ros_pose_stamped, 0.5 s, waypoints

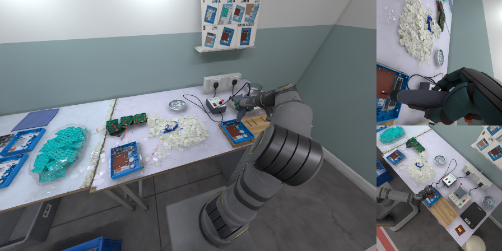R 427 -285 176, 44 -34 -83, 65 76 3, 30, tips 11 16 104, 20 58 105, 5 59 105. Base. Head -17 45. Camera 17 134 574, 68 -21 -71, -29 -96 0
pose: {position: {x: 0.4273, y: -0.2847, z: 0.1759}, orientation: {x: 0.332, y: 0.898, z: -0.088, w: 0.276}}
gripper: {position: 0.0301}
thumb: {thumb_x: 0.0110, thumb_y: 0.0158, thumb_z: 0.1045}
index: {index_x: 0.0201, index_y: 0.0583, index_z: 0.1050}
middle: {middle_x: 0.0050, middle_y: 0.0587, middle_z: 0.1050}
base: {forward: 0.0000, left: 0.0000, turn_left: 0.000}
head: {pan: -0.298, tilt: 0.787}

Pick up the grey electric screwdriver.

pose: {position: {x: 0.4264, y: -0.2838, z: 0.1778}, orientation: {x: 0.332, y: 0.897, z: -0.088, w: 0.276}}
gripper: {position: 0.0150}
thumb: {thumb_x: 0.0150, thumb_y: 0.0428, thumb_z: 0.0965}
index: {index_x: 0.0179, index_y: 0.0435, index_z: 0.1001}
middle: {middle_x: 0.0046, middle_y: 0.0464, middle_z: 0.1006}
base: {forward: 0.0009, left: 0.0005, turn_left: 0.000}
